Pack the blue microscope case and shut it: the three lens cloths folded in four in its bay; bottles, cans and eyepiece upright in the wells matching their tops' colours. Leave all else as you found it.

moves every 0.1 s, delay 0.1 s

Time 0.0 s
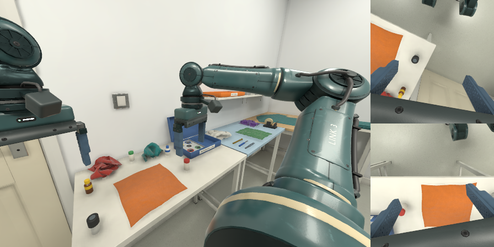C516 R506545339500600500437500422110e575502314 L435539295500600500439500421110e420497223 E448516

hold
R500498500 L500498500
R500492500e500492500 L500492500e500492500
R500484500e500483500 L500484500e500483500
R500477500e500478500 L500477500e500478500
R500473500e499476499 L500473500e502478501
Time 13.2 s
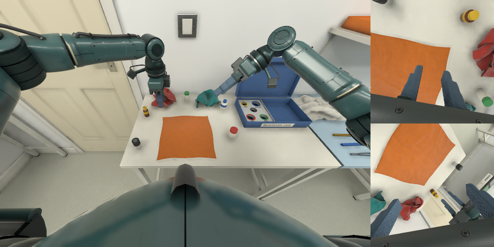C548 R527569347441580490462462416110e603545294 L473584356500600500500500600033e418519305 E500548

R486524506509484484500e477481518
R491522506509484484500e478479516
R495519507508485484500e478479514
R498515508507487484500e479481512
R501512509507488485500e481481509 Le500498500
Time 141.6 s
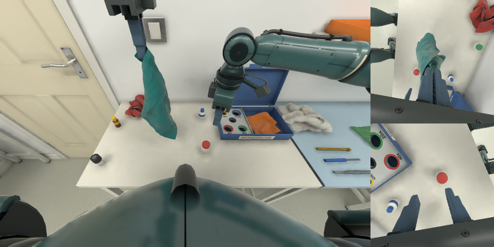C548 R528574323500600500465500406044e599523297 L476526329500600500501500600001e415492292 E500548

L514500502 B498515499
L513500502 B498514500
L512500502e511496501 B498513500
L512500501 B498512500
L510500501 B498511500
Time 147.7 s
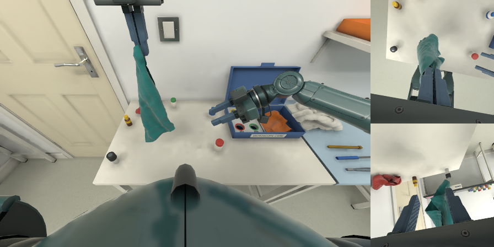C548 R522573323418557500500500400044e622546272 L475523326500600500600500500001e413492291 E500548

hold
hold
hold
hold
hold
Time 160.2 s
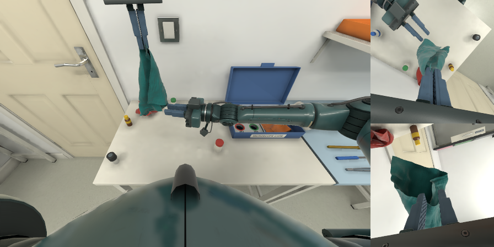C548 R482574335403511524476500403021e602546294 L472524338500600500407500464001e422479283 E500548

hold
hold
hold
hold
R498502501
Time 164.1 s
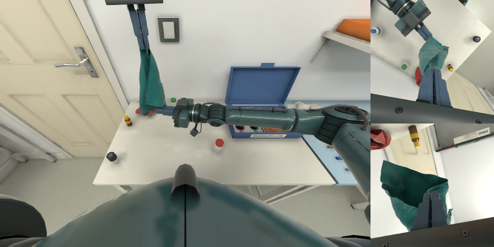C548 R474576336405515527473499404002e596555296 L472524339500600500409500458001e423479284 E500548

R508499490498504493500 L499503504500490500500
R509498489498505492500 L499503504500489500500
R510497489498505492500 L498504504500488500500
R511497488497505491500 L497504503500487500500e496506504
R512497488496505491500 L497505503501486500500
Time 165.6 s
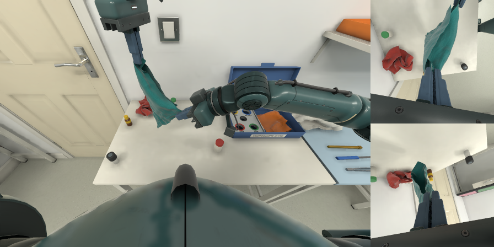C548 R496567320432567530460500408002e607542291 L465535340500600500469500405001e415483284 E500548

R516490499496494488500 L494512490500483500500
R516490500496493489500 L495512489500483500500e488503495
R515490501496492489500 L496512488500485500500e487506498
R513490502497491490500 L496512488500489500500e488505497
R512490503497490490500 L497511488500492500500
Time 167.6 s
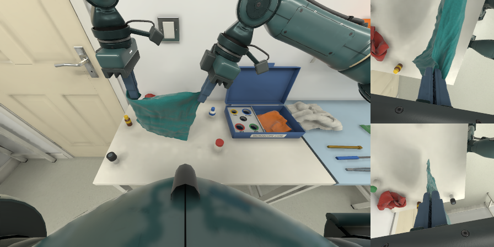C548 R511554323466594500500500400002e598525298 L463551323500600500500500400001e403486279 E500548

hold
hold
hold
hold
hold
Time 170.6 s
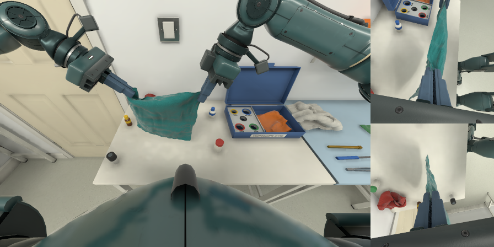C548 R511554323466594500500500400002e598525298 L462549323576565500500500400001e374516265 E500548

L500499500500500483500
L499499500500500483500
L499499500500500485500
L499499500500500487500
L500499500500500490500e497514497
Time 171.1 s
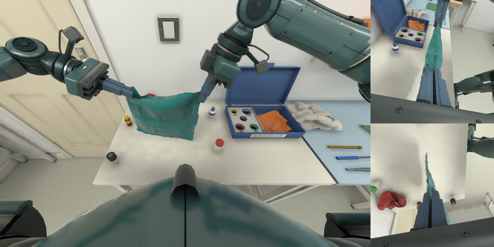C548 R511554323466594500500500400002e598525298 L462549323591540500500500400001e370524261 E500548

L500499501500499493500
L500500501500499496500
hold
L500500499
hold
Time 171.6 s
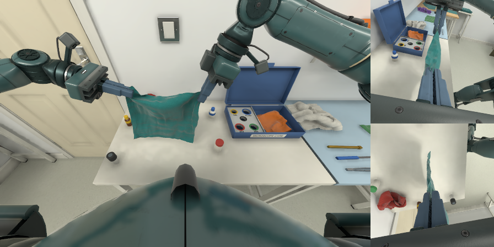C548 R511554323466594500500500400002e598525298 L462549323594534500500500400001e370527260 E500548

hold
hold
hold
hold
hold
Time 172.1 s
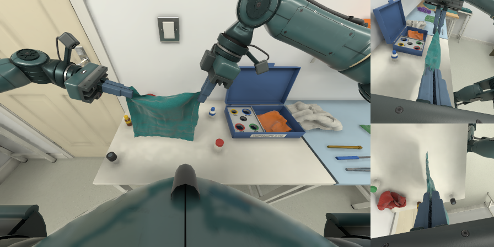C548 R511554323466594500500500400002e598525298 L462549323594534500500500400001e370527260 E500548

hold
hold
hold
hold
R502501496500500498500 L501502496500500501500
R505501492500500496500 L502504491500500502500
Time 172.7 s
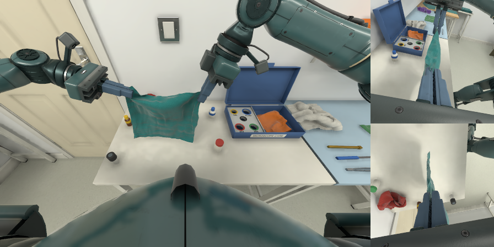C548 R512554322467594500500500400002e598525298 L462549323594535500500500400001e370527260 E500548

R508500487500500494500 L502507484500500503500
R510500483500500492500 L502509481500500503500
R511501481500499492500 L503510479500500504500
R511502482500499492500 L502511481500500504500
R508506490499500493500 L502513489500500503500
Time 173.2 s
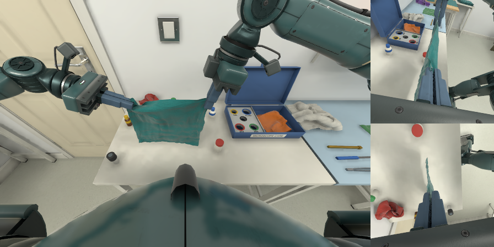C548 R517555313480598500500500400002e599522297 L463554313591541500500500400001e367529254 E500548

R504510500499500495500 L501516498500500502500
R502515508500500496500 L500518507
R501518512500500497500 L500518513500500501500
R501518516500500497500 L500517517
R500516518500500497500e495504504 L499516518500500502500
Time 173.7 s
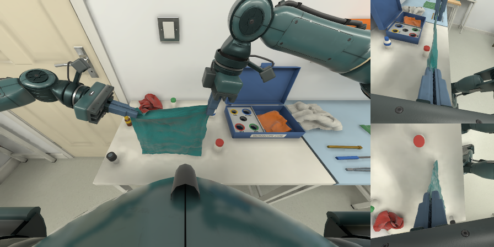C548 R518562318486599499500499400002e596524298 L464563317591542500500500400001e369530258 E500548

R500515519501500497500e493500504 L499514519500500503500
R500514519501500497500e491501505 L499514519500500504500
R500514519500500497500e490505506 L500514519500500504500
R500515519500500497500 L500515519500499503500e507506516
R500516518 L500515518500499503500e507510515
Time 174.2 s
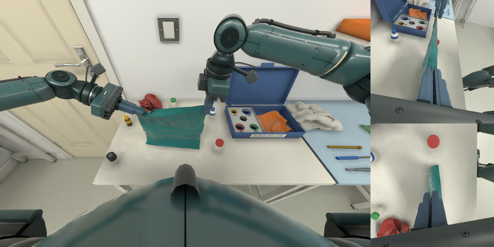C548 R518571329492600499500499400002e592526301 L464572328588548500500500400001e373531267 E500548

R500515518501500498500 L499515517e506511513
R500516518 L499516517500500502500
R500516518500500498500 L500516517500500503500
R500516517500500498500 L500516518500500503500
R500516517 L500516518500500503500e509510512
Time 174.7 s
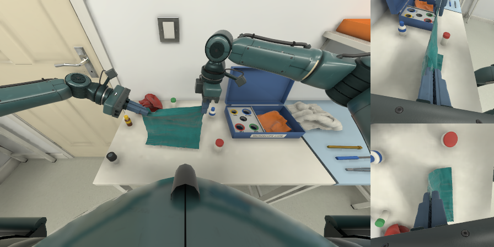C548 R518579338495600500500500400002e587530304 L464580337586552499499499400001e377535275 E500548

R500517517500500498500 L500516518500499503500
R500516518 L499516517
R500516518501499498500 L499515517501500502500
R500516517501499498500 L500516517501500503500e510512511
R500514515 L500515516500500503500
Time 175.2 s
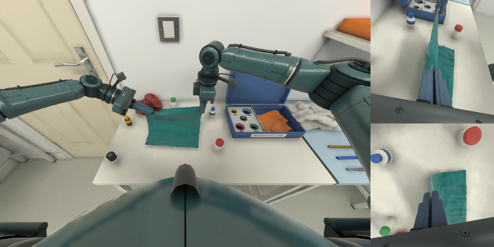C548 R518587347498600500500500400002e582534306 L464588346583555500499500400001e382540282 E500548

R500512513500500499500 L499513514
R500510510 L500509511500499501500
R500507507500500499500 L500506507500499502500
L500503503
R500501501
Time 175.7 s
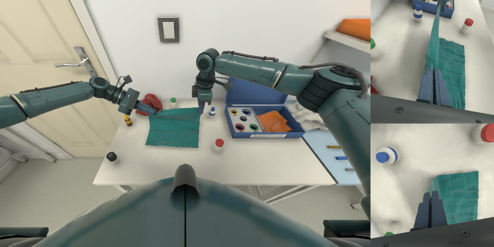C548 R518592352500600500500500400002e579536307 L464592350582558500500500400001e386543286 E500548

hold
hold
hold
R499500500502502500500 L498500503502502502500
R497501500504503500500 L496501506504503504500
R496503498506504499500 L495504506506503507500
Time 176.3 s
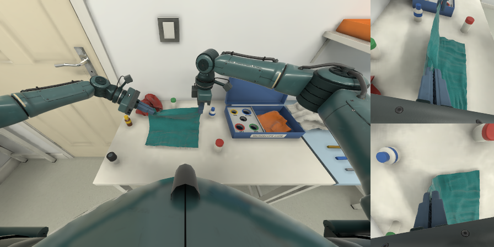C548 R517592352500600502498502400002e579536307 L463593352580560500498502400001e387542287 E500548

R495506496507504499500 L495506504507503508500
R496508492507503500500 L496507498508501507500
R498509489507502500500 L498509491508499507500
R499510487507501499500e509499497 L498510488508498506500
R499511487507500499500 L498510488507498506500
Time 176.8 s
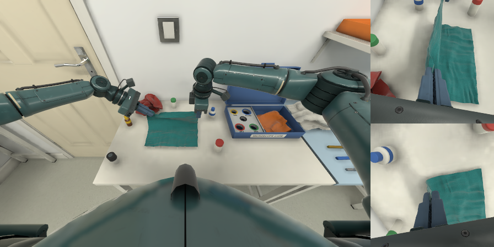C548 R515597347501599517493517402002e582536306 L461597349571570509496517402001e384540284 E500548

R499511488506500499500 L498511489507498506500
R499510488506501500500 L498511489507498507500
R500510488507501500500 L498511489507499507500e494491493
R500511487507500499500 L498511488507499506500e495491494
R499511488507500499500 L498511488507498506500
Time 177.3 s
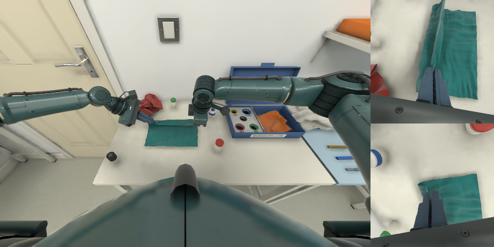C548 R515602341502596528493528404002e585538305 L461603343563575519496528404001e380536279 E500548

R499511488506501499500 L498511488507498506500
R500510488506501499500 L498510489507498506500
R500511487507500499500 L498511489507498506500
R499511487507500499500 L498511488508498507500
R499511488507501499500 L498511488508498507500
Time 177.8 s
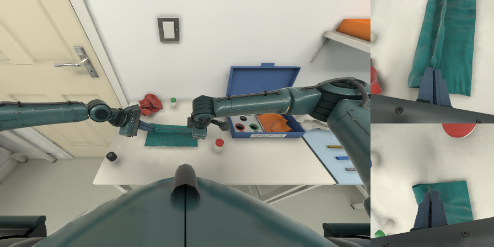C548 R514608333503591541493541409002e585542304 L460609336552579533495542409001e378533277 E500548

R499511488507501499500 L498511488507498506500
R500511488507500499500 L498511489507498506500
R500509489506501499500 L498510490507499506500e495515492
R500508490505501499500 L499508492506499505500e496515493
R500506493504500499500 L498506494504498504500e497513494
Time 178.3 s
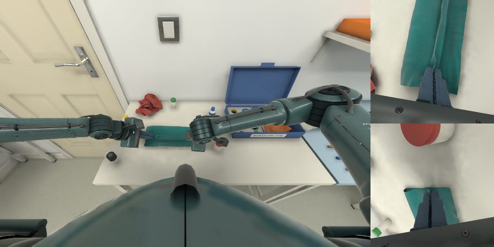C548 R513613328504586550493551414002e583546304 L460614331545579543493551414001e376539274 E500548

R500505495503500500500 L498504496503499503500e498510495
R500503497 L498502499502499502500
L499500500
hold
hold
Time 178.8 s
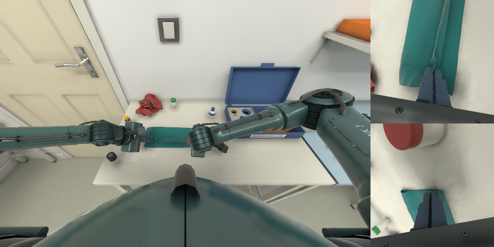C548 R513615327504585553492553416002e583547304 L459615330542579546493553415001e376542273 E500548

R501500499 L499500500
R501499498 L499499498501499501500e498505496
R501499496501499499500 L498499495501499502500e497506494
R500498495 L498499493501498502500e498507494
R500499495 L499499493501498502500e498506495
R500500495501499500500 L498499494501498502500e497506494
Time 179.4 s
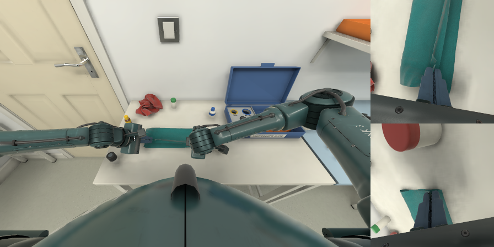C548 R513614325504584554494554416002e582548304 L459615327539579548494554416001e375545270 E500548

R500501495 L498501494501498501500e498507494
R501502495501499500500 L498503494e498506494
R500503496 L499503494501499501500e498507494
R500503497501500499500 L499503495501499501500e499507495
R501502497501500499500 L499502497501499500500e498507494
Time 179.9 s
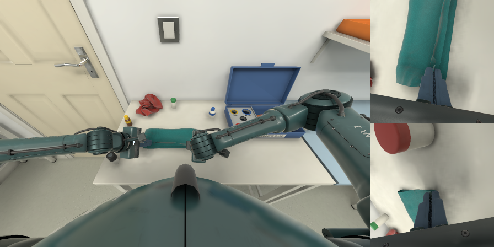C548 R513615322503583555495555417002e582549304 L459616324537578550495555417001e374548267 E500548

R501502498 L498501498
hold
L499501500
hold
hold
R501499500500500500510 L499500500500500501510
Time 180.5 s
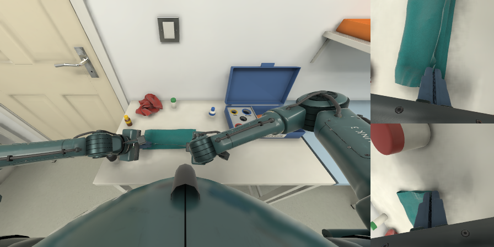C548 R513616322503583556495556417002e582549304 L459616323538578550496556417001e374549266 E500548

R501499500500500500514 L499499500500500501514
R500498500 L500498500e500503498
R499497500500500500504 L500498500500500500507
R499496499 L500497499
R500495498 L499495498
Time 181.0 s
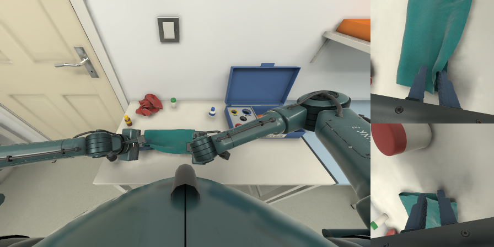C548 R513615321503583556495556417020e582549304 L458615323537578550496555417020e373550265 E500548

R500492495 L497491495
R500488492 L494488493
R499483490 L493484491
R499480490500500500504 L493482491500500500503
R500485494498501500500 L495485493499501502500
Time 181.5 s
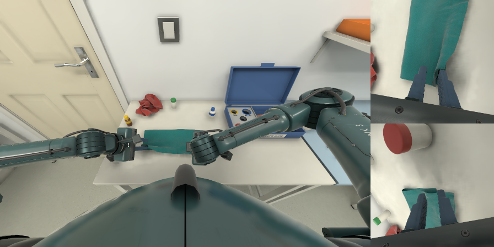C548 R513608318503583556495556417020e582546305 L456609320537578550496556417021e370546260 E500548

R501491499496503502507 L497490496496502505500
R502492502493506503500e506493499 L497489498493504509500
R502490502490508504504e507493498 L497486498492505511504
R502489502490509505500e509495497 L496485497491506511500
R502490501490508505504e510494497 L496485496491506511500
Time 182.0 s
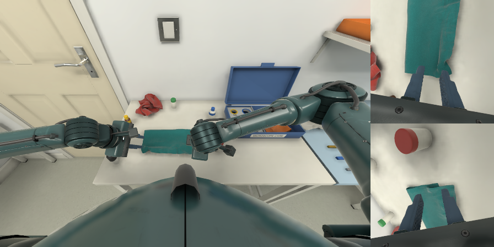C548 R513602317503589545484545412032e586543304 L454602318529587540484546413027e372542265 E500548

R502490502490508505500e508495497 L496485497491506512500
R502489502490508504504e508498497 L496485498492506511503
R501490502491509504500e505499498 L496487499493508510500
R500492502492510504500 L496489500494510508500
R499494504494511503500 L495490503496512506500
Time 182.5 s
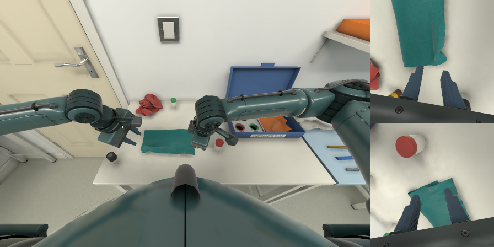C548 R514597318501596529467527410040e589541303 L452594316515596523465527411030e376537273 E500548

R498496504495512502503 L495491505498514505500e501491504
R497498504496513502500 L494492506499515504500
R497498505497514502500 L494493506499515503503
R497498505497513502500 L495493505498515503500
R496497505497513501503 L495493505498515503504
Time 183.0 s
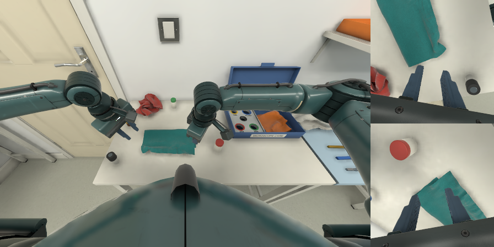C548 R513595320502598521445518419043e587542304 L449589319513598516440520422033e376534274 E500548

R497498504496513501500 L495492506499515503500
R497498504496513502500 L494492506499515503500
R497498505497514502500 L494493506499515504500
R496498505497514501503 L495493505499515504500
R496498504497513501500 L495493505499515503503
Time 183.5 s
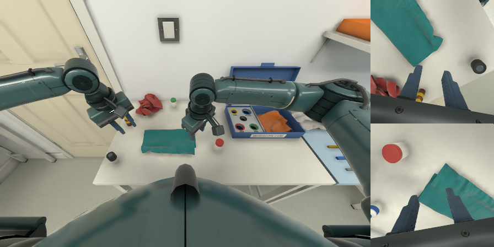C548 R511594323503599514426512434049e583542305 L446585322510599510420514442034e378532276 E500548

R497498504497513502500 L495493505498515503500
R497498505497513502500 L494492506499515504500
R497498505497513502503 L494492506499515504500
R496497504497513502500 L494492506499515503500
R497497505497514501500 L495493506498515503500
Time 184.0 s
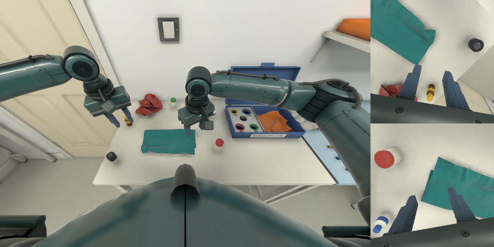C548 R509593325503600507412506454052e581543306 L443581325506600505406508466037e379531278 E500548

R497498505497514501500 L495493505498515503500e503493504
R496498504497513502503 L495493505499515503503
R496498504497512502500 L495493505499513503500
R498498504497510501500 L496494504499511503500
R498499503498508501500 L497495504499509502500
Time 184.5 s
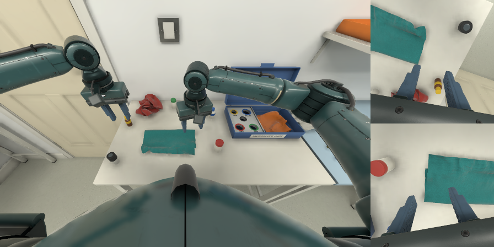C548 R507592328501600501403501476055e579544306 L441578328502600501400502492040e381529281 E500548

R498499501499505501500 L498497502500506502500
L499499501500503501500
R500500501500501500500
hold
hold
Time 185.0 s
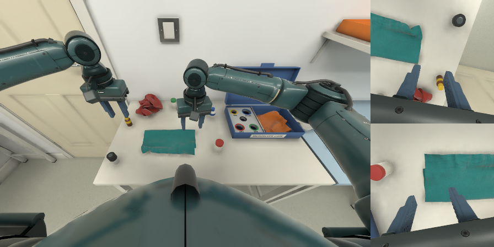C548 R507591328500600500401500483055e579545306 L440576328500600500400500500040e382528281 E500548

R495503500500501500500
R489506500500502500500
R482511500500503500500
R478513500500504500500e481504504
R476514500500505500500e478503504
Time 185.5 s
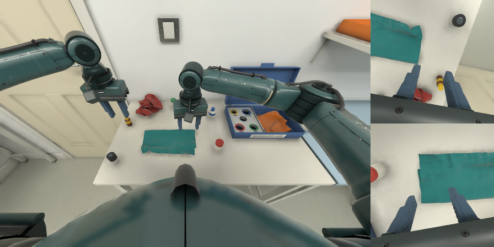C548 R500595328500600500401500487055e572546308 L440576328500600500400500500040e382528281 E500548

R475514501500505500503
R475514500500505500500
R475514500500505500500
R475515501500505501500
R477515501500504501500
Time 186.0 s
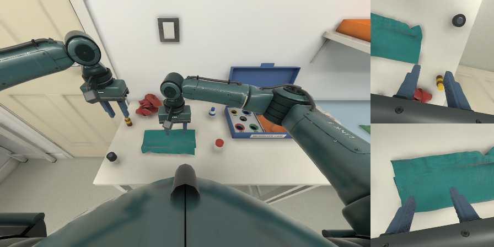C548 R487603329500600500400500497058e559550308 L440576328500600500400500500040e382528281 E500548

R483518500500503500500
R489522500500502500500
R495523500
R499521500
R500516500
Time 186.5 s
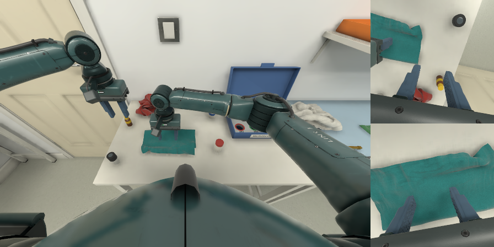C548 R482614329500600500400500500058e553555307 L440576328500600500400500500040e382528281 E500548

R500512500
R500508500
R500505500
R500503500
R500502500
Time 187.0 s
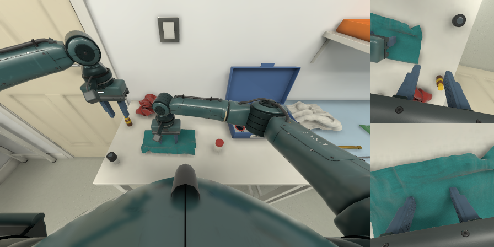C548 R482618329500600500400500500058e553558306 L440576328500600500400500500040e382528281 E500548

R500502500
hold
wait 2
R500502500500501500496
hold
hold
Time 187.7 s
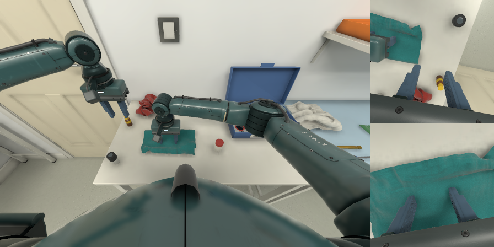C548 R482618329501600500400501501054e553558306 L440576328500600500400500500040e382528281 E500548

hold
R500502500500500501496
hold
hold
R500502500499500501495
hold
